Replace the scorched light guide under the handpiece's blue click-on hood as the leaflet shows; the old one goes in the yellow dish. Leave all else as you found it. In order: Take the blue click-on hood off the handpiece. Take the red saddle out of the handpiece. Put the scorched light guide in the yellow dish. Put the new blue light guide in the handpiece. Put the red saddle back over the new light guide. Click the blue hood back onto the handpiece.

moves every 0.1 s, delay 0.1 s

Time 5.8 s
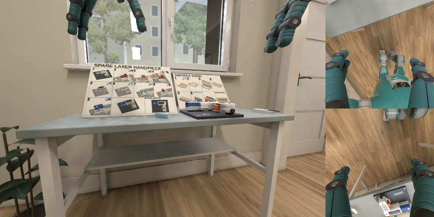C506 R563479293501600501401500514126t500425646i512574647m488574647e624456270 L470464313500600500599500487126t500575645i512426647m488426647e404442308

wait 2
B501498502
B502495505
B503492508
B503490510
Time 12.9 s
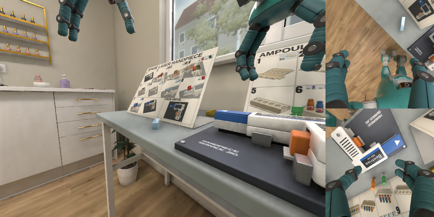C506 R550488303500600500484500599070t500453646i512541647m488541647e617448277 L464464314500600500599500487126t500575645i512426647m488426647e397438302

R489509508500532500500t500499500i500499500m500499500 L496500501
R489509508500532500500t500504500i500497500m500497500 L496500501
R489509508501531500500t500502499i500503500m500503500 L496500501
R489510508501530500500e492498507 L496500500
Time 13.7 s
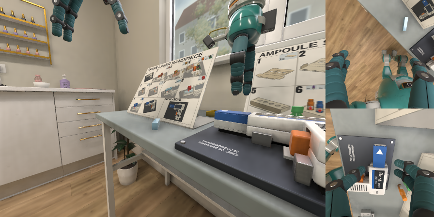C506 R541497310500600500568500573062t500460645i512539646m488539646e609447284 L461464314500600500599500487126t500575645i512426647m488426647e394439300

R499508500
R500503499
hold
hold
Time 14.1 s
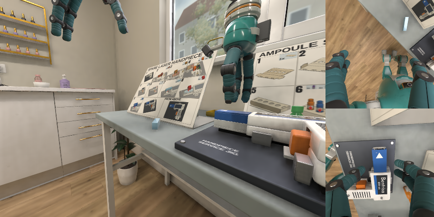C506 R540501311500600500573500568062t500460645i512539646m488539646e609448285 L460464314500600500599500487126t500575645i512426647m488426647e394439300

R498508502t500505500i500495500m500495500
R497516503501500501500
R498518503i500495500m500495500
R499515501t500505500i500495500m500495500
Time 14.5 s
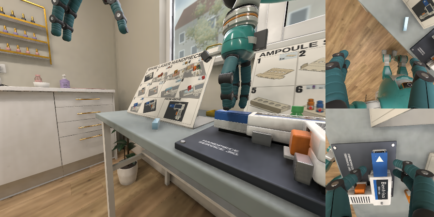C506 R539505312500600500573500568054t500464645i512535646m488535646e609450286 L460464314500600500599500487126t500575645i512426647m488426647e394439300

R499511500i500495500m500495500
R500507500t500504500i500495500m500495500
Rt500504500i500495500m500495500
Rt500504500i500495500m500495500
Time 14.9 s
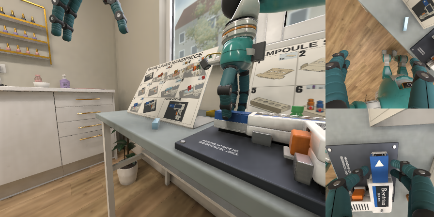C506 R539509312499600501573500568045t500468645i512530647m488530647e609453287 L460464314500600500599500487126t500575645i512426647m488426647e394439300

Rt500504500i500495500m500495500
Rt500504500i500495500m500495500
Rt500504500i500495500m500495500
Rt500504500i500495500m500495500
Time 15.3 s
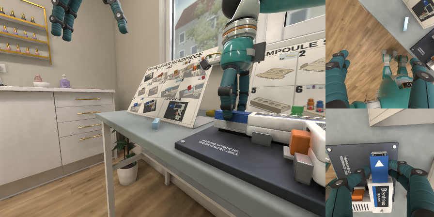C506 R539509312499600501573500568035t500473645i512525647m488525647e609453287 L460464314500600500599500487126t500575645i512426647m488426647e394439300

Rt500499500i500499500m500499500
Rt500509498i500493498m500493498
Rt500519493i500485495m500485495
Rt500526489i500479492m500479492
hold
R500495500t500525490i500479493m500479493
R500490500
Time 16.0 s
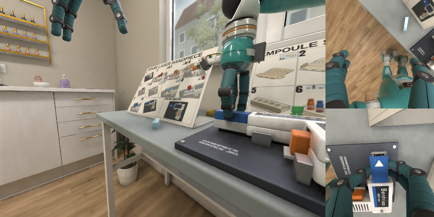C506 R539509312500600501573500568030t500476644i512523646m488523646e609453287 L460464314500600500599500487126t500575645i512426647m488426647e394439300

R500484500
R498483497
R491484485
R483488471e492487502
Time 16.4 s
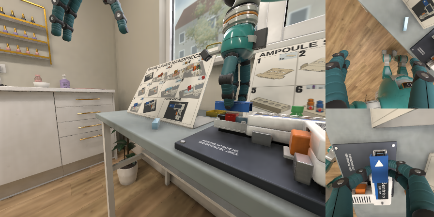C506 R538503311499600501573500568030t500476644i512523646m488523646e609450286 L460464314500600500599500487126t500575645i512426647m488426647e394439300

R477495461e488487505
R476503459499500500500
R481515466
R487524476
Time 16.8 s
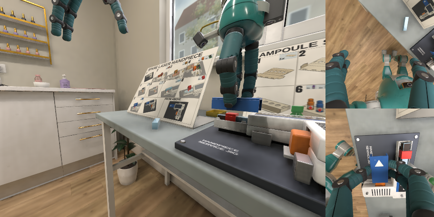C506 R529502295500600501573500568030t500476644i512523646m488523646e604446288 L460464314500600500599500487126t500575645i512426647m488426647e394439300

R493524487
R497518495
R500509499
hold
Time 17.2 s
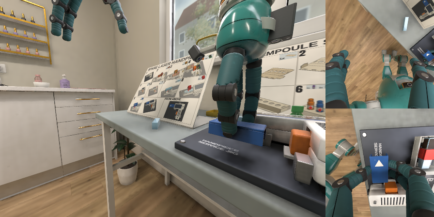C506 R526511290500600500573500568030t500476644i512523646m488523646e601449292 L460464314500600500599500487126t500575645i512426647m488426647e394439300

hold
hold
R500507501
R500514501499500500500
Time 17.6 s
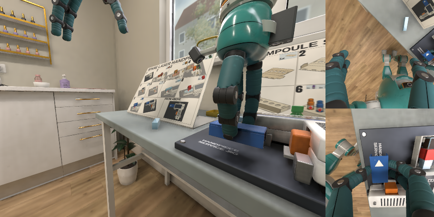C506 R526511290499600500573500568030t500476644i512523646m488523646e601450292 L460464314500600500599500487126t500575645i512426647m488426647e394439300

R500514500
R499509500
R500505500
hold
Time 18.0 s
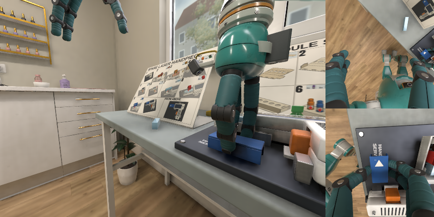C506 R526516290499600499573501568030t500476644i512523646m488523646e601453293 L460464314500600500599500487126t500575645i512426647m488426647e394439300

R500501500
L500500501
Rt500519493i500484495m500484495
Rt500507499i500494499m500494499
Rt500499500i500501500m500501500
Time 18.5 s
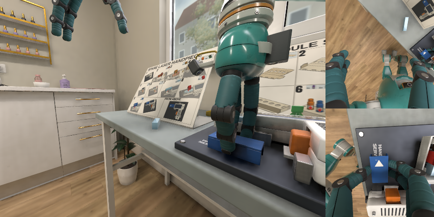C506 R526516290499600500573501568030t500476645i512523646m488523646e600453293 L460464314500600500599500487126t500575645i512426647m488426647e394439300

Rt500498500i500502500m500502500
Rt500497500i500503500m500503500
hold
Rt500499500i500502500m500502500
Ri500503500m500503500
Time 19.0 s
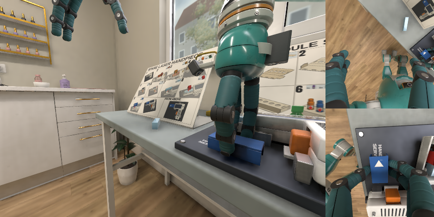C506 R526517290499600499573501568037t500472645i512526647m488526647e601453293 L460464314500600500599500487126t500575645i512426647m488426647e394439300

R500498500
R500488500t500499500
R501477502
R503467506500498500500
R506463513500494499500e505482491
